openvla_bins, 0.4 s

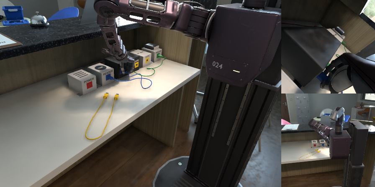R -83 -122 1104, -6 80 60, 52 -48 70, 10, tips 11 25 105, 18 51 106, 3 44 107, -11 41 103, -23 41 92. Base. Camera 1257, 4 -86 -51

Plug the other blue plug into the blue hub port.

142 134 122 128 128 128 0 128 128 128 128 128 128 128 128 128 128 128 128 128 128 128 128 127 128
